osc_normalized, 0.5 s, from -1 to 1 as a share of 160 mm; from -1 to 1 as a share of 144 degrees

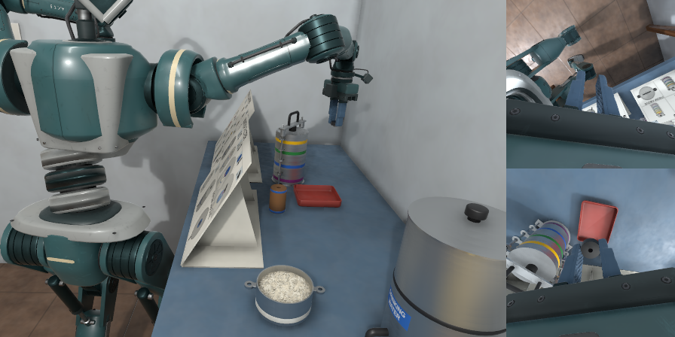R 353 -598 262, -1 1 -100, -83 -55 0, 25. L 281 110 321, -1 0 -100, 80 -59 -1, 18. Base. Camera -739 -478 521, 92 11 -38, 14 -99 5

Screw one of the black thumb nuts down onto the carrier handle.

[0.686, 0.321, 0.137, 0.001, -0.001, 0.101, 0.74, 0.000, 0.000, 0.000, 0.000, 0.000, 0.000, 0.68, 0.000, 0.000, 0.000]
